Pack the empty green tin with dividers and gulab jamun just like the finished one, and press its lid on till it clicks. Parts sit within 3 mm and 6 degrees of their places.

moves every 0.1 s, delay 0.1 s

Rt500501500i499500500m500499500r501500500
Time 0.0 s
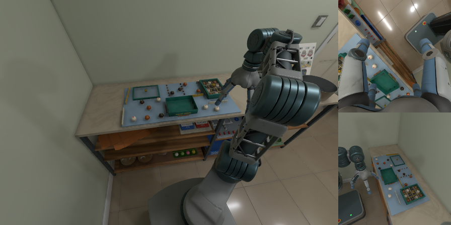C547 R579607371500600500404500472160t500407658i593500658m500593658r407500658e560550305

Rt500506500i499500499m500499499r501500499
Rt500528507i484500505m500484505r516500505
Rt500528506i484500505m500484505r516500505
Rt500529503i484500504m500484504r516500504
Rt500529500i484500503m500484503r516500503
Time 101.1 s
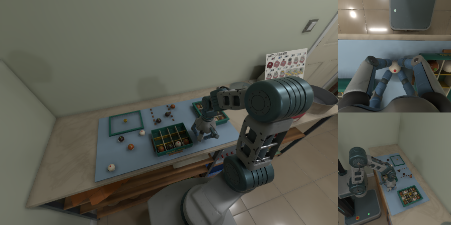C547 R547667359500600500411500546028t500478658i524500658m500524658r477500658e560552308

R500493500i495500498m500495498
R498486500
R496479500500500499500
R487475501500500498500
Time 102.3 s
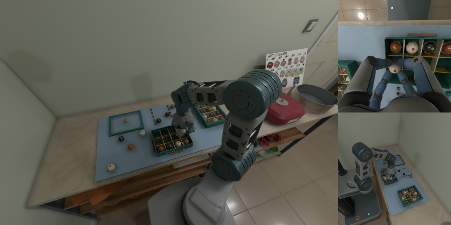C547 R520658362511599503412508547027t500478658i523500658m500524658r477500657e548551312

R501512500
R501506500
R500502500
R500501500
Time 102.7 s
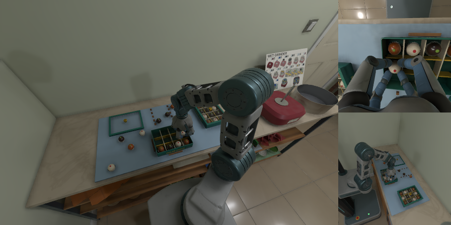C547 R520663361511599503412508547027t500478658i523500658m500524657r477500657e546552315

hold
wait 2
Rt500502499i498500499m500498499r502500499
Rt500501500i500500501m500501500r501500500
Rt500498500i502500500m500502500r498500500
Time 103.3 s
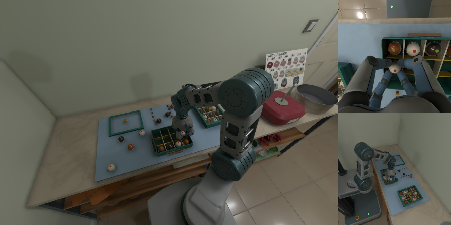C547 R520663362510599503412508547027t500478658i523500658m500524657r477500657e546552315

Rt500496500i504500500m500504500r496500500
Rm500503500
Rt500498500r499500500
Rm500503501
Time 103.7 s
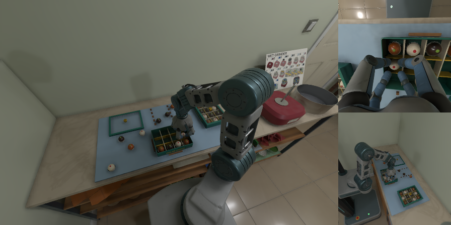C547 R520663362510599503412508547032t500474658i525500657m500526657r474500658e546552315

Ri503500501
Ri504500501m500503501
hold
Ri504500501m500504501
Ri505500501
hold
R500501499t500506500i492500501m500490501r505500500
R500501498i490500501
Rt500506500i495500500m500493500r505500500
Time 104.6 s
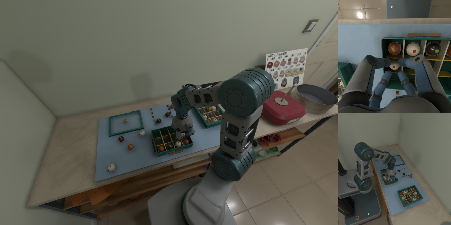C547 R520663361510599503412508547032t500475658i526500657m500526657r475500658e546552315

Rt500505500i496500500m500496500r505500500
Rt500502499i497500499m500497499r502500499
Rt500504498i493500498m500494498r505500498
R500500501t500501500i499500500m500499500r503500500
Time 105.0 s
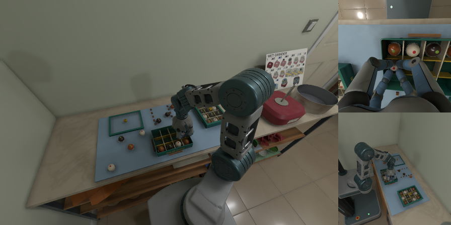C547 R520663361510599503412508547016t500482657i518500657m500517657r481500657e546552315

R501501502t500502500i497500499m500497499r503500500
Rt500502499i497500498m500497498r502500499
Rt500503498i496500498m500496498r503500498
Rt500502499i498500499m500497499r502500499
R500500500
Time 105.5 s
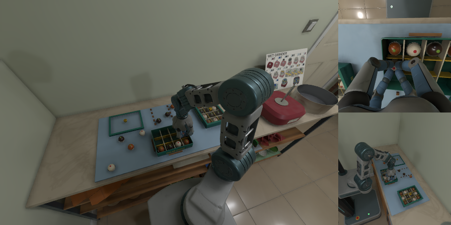C547 R520663361510599503412508547012t500484657i515500656m500515657r484500656e546552315

Ri498500499r502500499
R500500500i499500500m500499500r501500500
R500498500t500500499i500500499m500500499r500500499
R500494500t500498500i502500500m500502500r498500500
R500488500t500495500i505500500m500505500r495500500
R496487508t500490501i511500501m500511501r490500501
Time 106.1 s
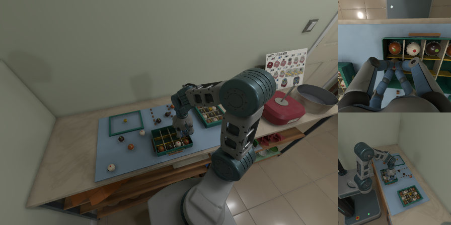C547 R520662361510599503412508547012t500484656i515500656m500515656r483500656e546552314

R489489522500500501500t500491501i510500501m500510501
R482493536499500502500i508500501r494500501
R477497546499500503500
R475499551499500504500t500499500m500502500
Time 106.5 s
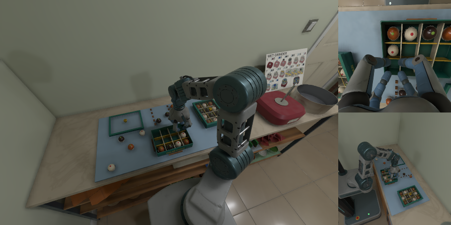C547 R514657373508600502412506547033t500473657i526500657m500526657r474500657e543553318

R474500551499500505500r499500500e481518538
R476501549500500505500e483520537
R478503545500500504500
R481504538500500503500
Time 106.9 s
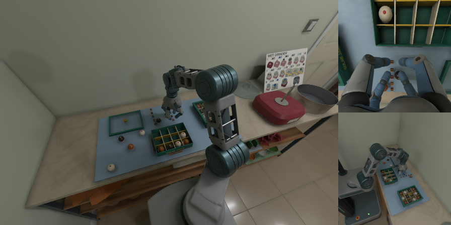C547 R504657394502600500412502547035t500473657i527500657m500527657r473500657e534560335

R486506528
R491507518
R494507510
R497505505
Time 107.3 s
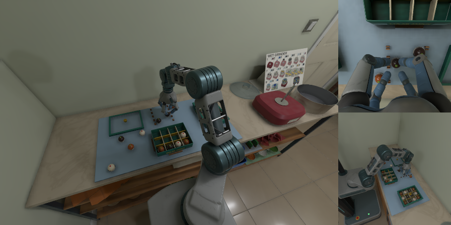C547 R498660405500600499412500547036t500473657i527500657m500527657r473500657e528566345

hold
hold
hold
R499504498
R497508497
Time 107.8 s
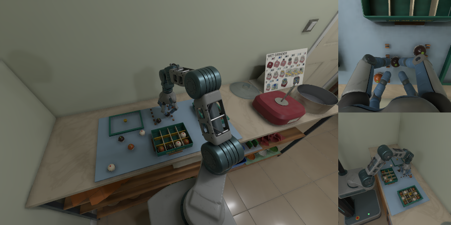C547 R498661406500600500412500547036t500473657i527500657m500527657r473500657e528567346

R498511497
R499512499
R500510500
R500507500
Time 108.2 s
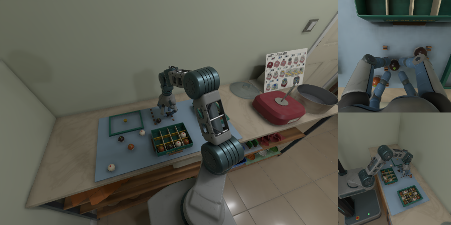C547 R497665405500600500412500547036t500473657i527500657m500527657r473500657e527568347

R500503500
hold
hold
Rt500505500i495500500m500495500r504500500
hold
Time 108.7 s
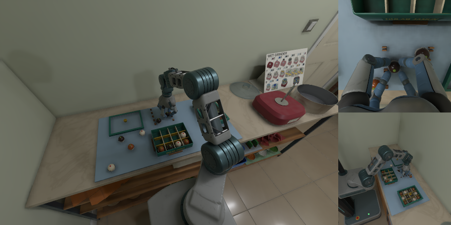C547 R497667405500600500412500547036t500473657i527500657m500527657r473500657e526569348

Rt500505500m500495500r504500500
Rt500500499i500500501m500500499r504500500
Rt500503498i496500498m500496498r503500498
Ri494500498m500494498r504500498
